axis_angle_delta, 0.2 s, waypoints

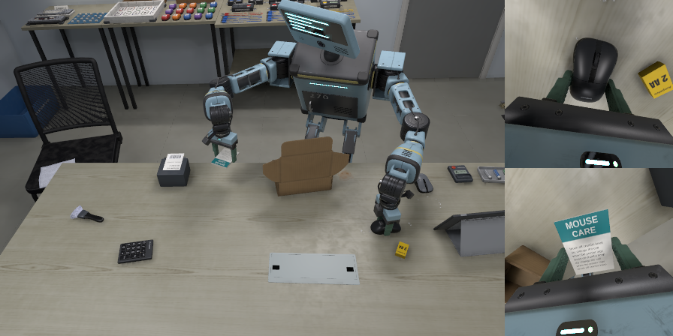R 626 -321 151, 0 -1 -100, -14 -99 1, 75. L 688 341 17, 0 1 -100, 88 48 0, 57. Base. Camera 1718 281 1169, -69 -30 -66, -35 93 -6

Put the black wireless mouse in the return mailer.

right position: 0.0 0.0 0.0; gripper: 6.5
left position: 0.0 0.0 3.0; rotation: 0.22 -0.08 0.97 0.1; gripper: 4.7
base: 0.0 0.0 0.0
